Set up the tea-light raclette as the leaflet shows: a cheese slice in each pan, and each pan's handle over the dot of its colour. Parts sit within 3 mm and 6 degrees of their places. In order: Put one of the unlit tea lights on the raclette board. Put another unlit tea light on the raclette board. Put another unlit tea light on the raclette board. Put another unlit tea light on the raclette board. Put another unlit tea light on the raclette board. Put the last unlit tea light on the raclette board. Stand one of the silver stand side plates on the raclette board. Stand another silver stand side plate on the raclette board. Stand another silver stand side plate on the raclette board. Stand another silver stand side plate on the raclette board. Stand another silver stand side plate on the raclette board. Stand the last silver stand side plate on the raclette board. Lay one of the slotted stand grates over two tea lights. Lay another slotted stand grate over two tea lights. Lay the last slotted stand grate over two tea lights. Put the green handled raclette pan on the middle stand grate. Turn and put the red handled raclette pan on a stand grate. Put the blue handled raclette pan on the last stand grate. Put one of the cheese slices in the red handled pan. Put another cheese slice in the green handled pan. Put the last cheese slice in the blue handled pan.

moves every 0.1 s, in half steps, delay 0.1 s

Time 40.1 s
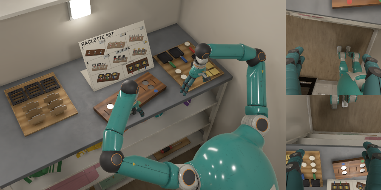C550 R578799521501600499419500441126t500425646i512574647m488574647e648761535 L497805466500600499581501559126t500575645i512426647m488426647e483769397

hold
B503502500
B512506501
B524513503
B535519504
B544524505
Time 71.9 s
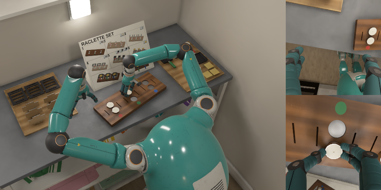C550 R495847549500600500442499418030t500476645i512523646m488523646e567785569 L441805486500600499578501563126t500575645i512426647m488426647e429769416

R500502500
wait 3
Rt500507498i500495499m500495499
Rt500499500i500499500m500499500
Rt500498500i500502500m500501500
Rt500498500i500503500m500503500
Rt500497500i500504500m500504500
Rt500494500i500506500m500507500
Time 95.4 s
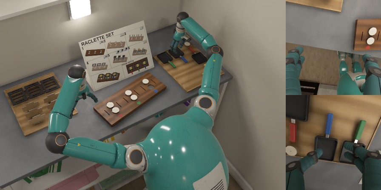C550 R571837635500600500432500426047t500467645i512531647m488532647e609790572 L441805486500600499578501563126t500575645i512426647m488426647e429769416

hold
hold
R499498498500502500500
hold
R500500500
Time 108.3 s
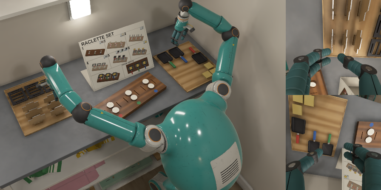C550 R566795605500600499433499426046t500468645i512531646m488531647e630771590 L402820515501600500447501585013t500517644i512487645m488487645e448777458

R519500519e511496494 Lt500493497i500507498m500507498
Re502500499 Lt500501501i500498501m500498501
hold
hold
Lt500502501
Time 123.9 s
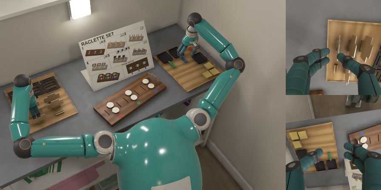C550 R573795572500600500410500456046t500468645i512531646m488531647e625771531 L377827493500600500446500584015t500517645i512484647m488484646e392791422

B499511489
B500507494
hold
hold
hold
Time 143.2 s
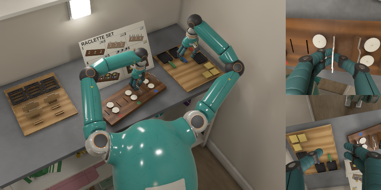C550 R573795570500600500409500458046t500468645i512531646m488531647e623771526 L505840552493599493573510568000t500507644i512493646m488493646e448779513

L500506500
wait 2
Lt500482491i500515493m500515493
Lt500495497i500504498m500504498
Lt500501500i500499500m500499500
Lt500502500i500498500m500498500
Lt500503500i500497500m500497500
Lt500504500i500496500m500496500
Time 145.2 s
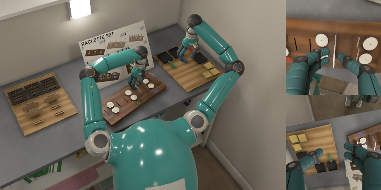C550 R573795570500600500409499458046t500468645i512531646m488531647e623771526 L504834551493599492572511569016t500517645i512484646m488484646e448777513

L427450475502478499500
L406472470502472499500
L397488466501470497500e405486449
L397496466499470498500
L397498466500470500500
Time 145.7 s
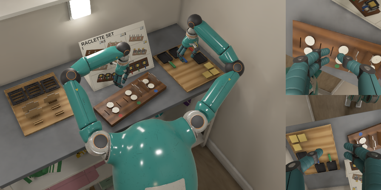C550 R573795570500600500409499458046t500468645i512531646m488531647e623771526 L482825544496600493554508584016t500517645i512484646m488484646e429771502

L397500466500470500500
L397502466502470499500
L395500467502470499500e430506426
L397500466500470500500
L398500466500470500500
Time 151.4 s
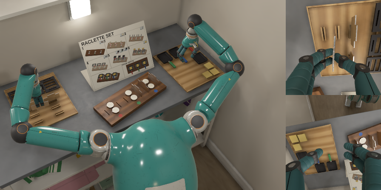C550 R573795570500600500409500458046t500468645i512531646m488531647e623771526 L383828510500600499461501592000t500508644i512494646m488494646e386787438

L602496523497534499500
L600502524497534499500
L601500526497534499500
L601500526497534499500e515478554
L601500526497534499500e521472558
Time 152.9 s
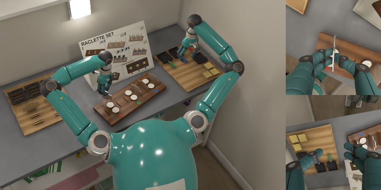C550 R573795570500600500409500458046t500468645i512531646m488531647e623771526 L466827531494600493553509584000t500508644i512494646m488494646e411771488

L589504521498530501500e572494552
L575512518498524501500
L557518515500514500500
L537524509
L516528503501502497500
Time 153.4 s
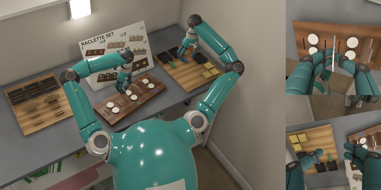C550 R573795570500600500409500458046t500468645i512531646m488531647e623771526 L488830537492599493572511569000t500508644i512494646m488494646e429771502

L503524501
L498512501
hold
hold
hold
L501502497
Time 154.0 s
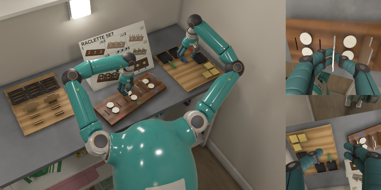C550 R573795570500600500409500458046t500468645i512531646m488531647e623771526 L490834537493600493573510568000t500508644i512494646m488494646e430773504

L501506497
L501508497
L502510499m500521489
L500512500
L498512501
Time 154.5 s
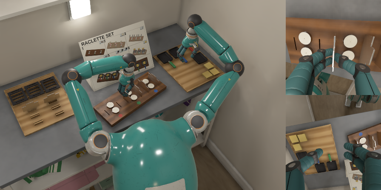C550 R573795570500600500409500458046t500468645i512531646m488531647e623771526 L490836537493600494573510568000t500508644i512494646m488494646e430774504

L498510501497502499500
L498510501497502497500
L498510501499500496500
L498508501
L500508500
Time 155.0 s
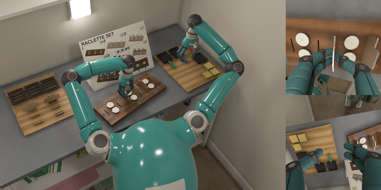C550 R573795570500600500409500458046t500468645i512531646m488531647e623771526 L490839537494600492573509567000t500508644i512494646m488494646e429776505

L500506500
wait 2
Lt500486493i500511495m500512494
Lt500499500i500501500m500501500
Lt500501500i500499500m500499500
Lt500502500i500497500m500498500
Lt500503499i500497499m500497499
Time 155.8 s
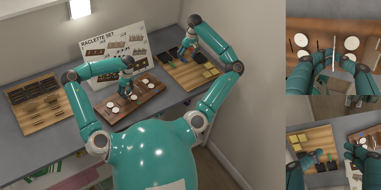C550 R573795570500600500409500458046t500468645i512531646m488531647e623771526 L490840537495600492573509567000t500510645i512493646m488493647e428776505

Lt500506500i500493500m500492500
Lt500507500
Lt500504501i500495501
hold
hold
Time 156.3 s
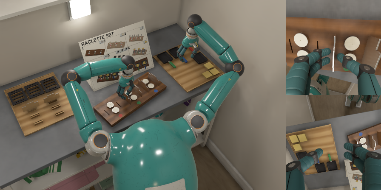C550 R573795570500600500409500458046t500468645i512531646m488531647e623771526 L490840537495600492573509567014t500517645i512486646m488485646e428776505

Li500499500
hold
L500490500
L500470500
L489454499500496500500
L466446498500488500500e479474473
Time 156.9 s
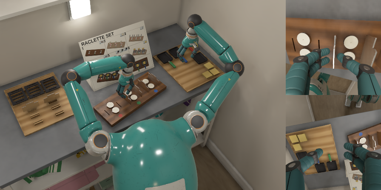C550 R573795570500600500409500458046t500468645i512531646m488531647e623771526 L490836537495600492573509568015t500517645i512484646m488484646e428775504

L441452498499480498500e462474462
L423470498501472497500e446490457
L415486498502466499500e441502456
L413494499502464499500e443506453
L413498499502464499500e447506452
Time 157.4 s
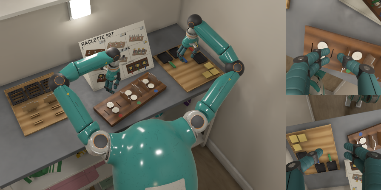C550 R573795570500600500409500458046t500468645i512531646m488531647e623771526 L471827537498600493555507584015t500517645i512484646m488484646e417771494

L411500497502464499500
L411500497503466501500
L411502499503466501500
L413500499502464499500
L411500497502464499500
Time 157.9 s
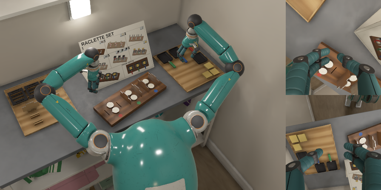C550 R573795570500600500409499458046t500468645i512531646m488531647e623771526 L447827536501600495524505597015t500517645i512484646m488484646e403774481

L411500497503464501500e473506456
L413500499501464502500
L413498499503464501500
L411500497503466501500
L411500497503466501500
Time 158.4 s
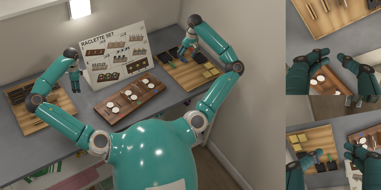C550 R573795570500600500409499458046t500468645i512531646m488531647e623771526 L423827535502600497489503599015t500517645i512484646m488484646e395777469

L413500499503464501500
L413502499501464502500
L413504499501464504500e492504482
L422506498503468503500e494502487
L432508499503476501500e495504491
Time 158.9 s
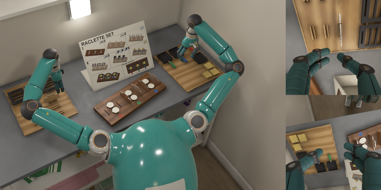C550 R573795570500600500409499458046t500468645i512531646m488531647e623771526 L399827535501600499457501590015t500517645i512484646m488484646e392780462

L447514498501482502500
L464516499501490502500
L481516500
L492508501
hold
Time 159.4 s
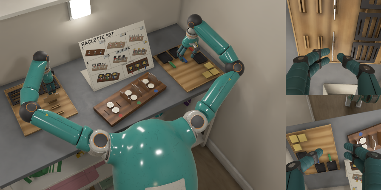C550 R573795570500600500409500458046t500468645i512531646m488531647e623771526 L388831534501600500447500585015t500517645i512484646m488484646e390782460

hold
L499518496500498500500
L498536494
L499542496
L499536498
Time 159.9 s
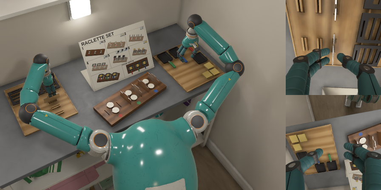C550 R573795570500600500409500458046t500468645i512531646m488531647e623771526 L388836534500600500447500585015t500517645i512484646m488484646e390783459

L500530500
L500520500
L500510500
hold
hold
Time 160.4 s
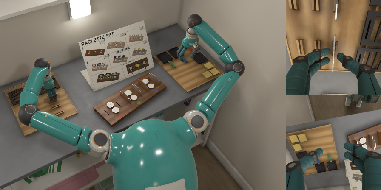C550 R573795570500600500409500458046t500468645i512531646m488531647e623771526 L388842534500600500447500585015t500517645i512484646m488484646e389785459

hold
Lt500495500i500505500m500505500
hold
Lt500495500m500505500
Lt500495500i500505500m500505500
Lt500495500i500505500m500505500
Lt500495500i500505500m500505500
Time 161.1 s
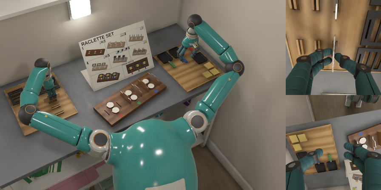C550 R573795570500600500409500458046t500468645i512531646m488531647e623771526 L388842534500600500447500585002t500510646i512491647m488491647e389785459

Lt500500499i500505500m500501500
Lt500490495i500507497m500508497
L500490500t500480488i500514492m500515492
L502470499t500472483i500519488m500521488
L515450499500506500500t500474484i500519489
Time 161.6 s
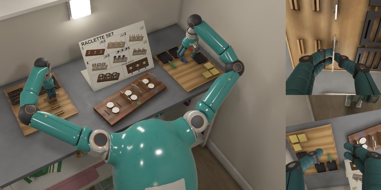C550 R573795570500600500409500458046t500468645i512531646m488531647e623771526 L388840534500600500447500585000t500508645i512493646m488493646e389785459

L535442497498518501500
L556450497498528501500
L573466497498532501500e509482510
L581482497497536499500e510482511
L582492494496536499500
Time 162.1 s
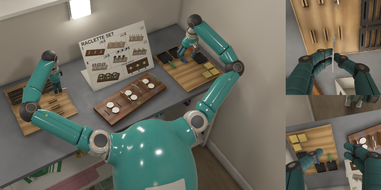C550 R573795570500600500409500458046t500468645i512531646m488531647e623771526 L401828533500600499466501594000t500507644i512493646m488493646e391781460

L580498495496536499500
L583498496497536499500
L583500496497536499500
L582500494497536499500
L582500494497536499500e520484529
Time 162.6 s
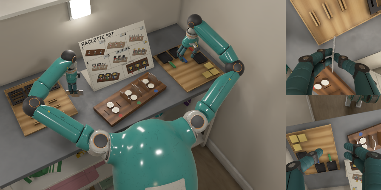C550 R573795570500600500409500458046t500468645i512531646m488531647e623771526 L424827532499600496500504600000t500507644i512493646m488493646e394778466

L583500496498536501500
L583500496498534501500
L583500496497536499500
L582500494497536499500
L582500494496536501500
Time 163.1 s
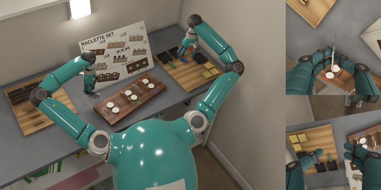C550 R573795570500600500409500458046t500468645i512531646m488531647e623771526 L447827530498600494534506594000t500507644i512493646m488493646e400775475

L583500496498536501500e540482544
L583502496498536501500
L582502494498534501500
L582504494498534501500
L573510497498528501500
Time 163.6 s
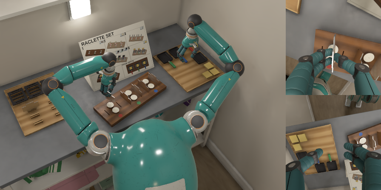C550 R573795570500600500409500458046t500468645i512531646m488531647e623771526 L470828529494600494563509577000t500507644i512493646m488493646e411771488

L558518498500520500500
L539524498500510500500
L516528499e510504511
L502524499e501502502
hold
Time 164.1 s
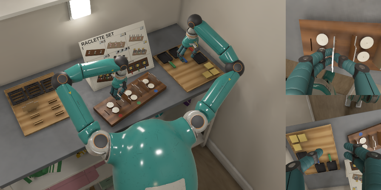C550 R573795570500600500409500458046t500468645i512531646m488531647e623771526 L481834529493600494572510568000t500507644i512493646m488493646e420771496

L500502500
hold
hold
L500502500
L501506497500502500500
L501510497
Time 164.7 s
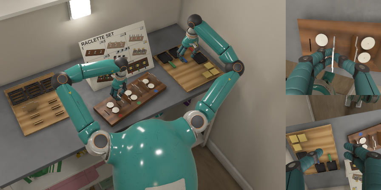C550 R573795570500600500409500458046t500468645i512531646m488531647e623771526 L481835529493600494572509568000t500507644i512493646m488493646e420772496

L502512499
L500512500
L500510500
L498510501499500498500
L499510503497500497500
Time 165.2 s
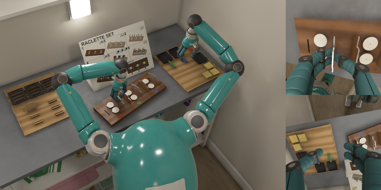C550 R573795570500600500409500458046t500468645i512531646m488531647e623771526 L481838528493600494573509568000t500507644i512493646m488493646e420773497

L499510503
L501510502497500499500
L500510500497500499500
L500508500
hold
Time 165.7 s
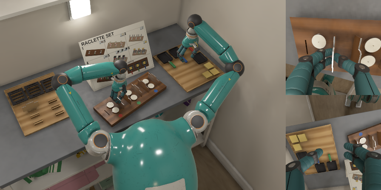C550 R573795570500600500409500458046t500468645i512531646m488531647e623771526 L481841529495599491573510567000t500507644i512493646m488493646e419775498

hold
Lt500482491i500514493m500515493
Lt500495498i500504498m500505498
Lt500501500i500499500m500499500
Lt500502500i500498500m500498500
Lt500503500i500497500m500497500
Lt500504500i500496500m500495500
Lt500507500i500494500m500493500
hold
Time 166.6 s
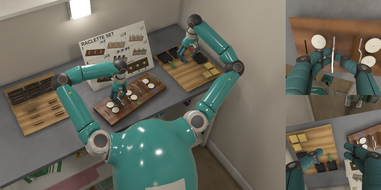C550 R573795570500600500409500458046t500468645i512531646m488531647e623771526 L481841529495599491573510567006t500512645i512489646m488488646e419775498

Lm500497500
hold
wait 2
L500496500
L500476500i500499500
L496454499500498500500
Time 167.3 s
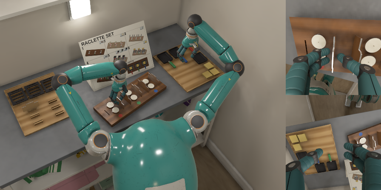C550 R573795570500600500409500458046t500468645i512531646m488531647e623771526 L481841529495599491573510567015t500517645i512485646m488484646e419775498

L476438497500492500500
L452434495502482499500
L422450494502472499500
L402470490502466499500e440496431
L393488489502464499500e439506427
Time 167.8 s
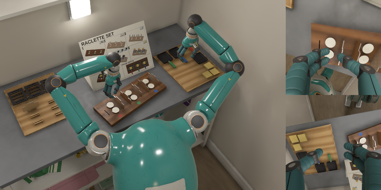C550 R573795570500600500409499458046t500468645i512531646m488531647e623771526 L471826528496600492564509577016t500517645i512484646m488484646e412771489

L391496489502464499500e441514429
L392500491502464499500
L392500491503464501500
L393502489503464501500
L393500489503464501500
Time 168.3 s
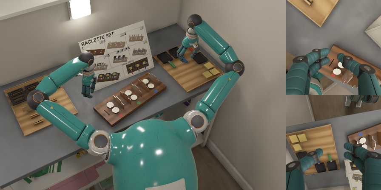C550 R573795570500600500409499458046t500468645i512531646m488531647e623771526 L438824524500600494531506595016t500517645i512484646m488484646e394776466

L391500489503464501500
L391500489503464501500
L392500491503464501500e485512452
L392500491503464501500
L394498490503464501500
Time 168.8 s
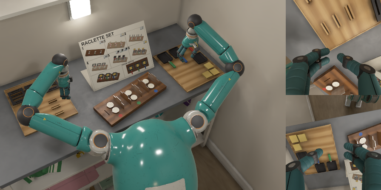C550 R573795570500600500409499458046t500468645i512531646m488531647e623771526 L408824521502600497497504600016t500517645i512484646m488484646e389781452

L393500489501464502500
L391500489503464503500
L393502489503464503500
L400506490501466504500
L409512492501468502500
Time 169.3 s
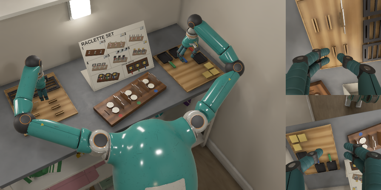C550 R573795570500600500409499458046t500468645i512531646m488531647e623771526 L382825519502600499466502594016t500517645i512484646m488484646e387784447

L427518494503474501500
L442524496501482504500
L463528497501490504500
L483526499501496502500
L494516500500498500500
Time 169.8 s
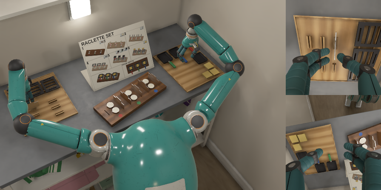C550 R573795570500600500409500458046t500468645i512531646m488531647e623771526 L364830517500600500447500585016t500517645i512484646m488484646e387786447

hold
hold
L502502499
L501514502
L502528506500502500500
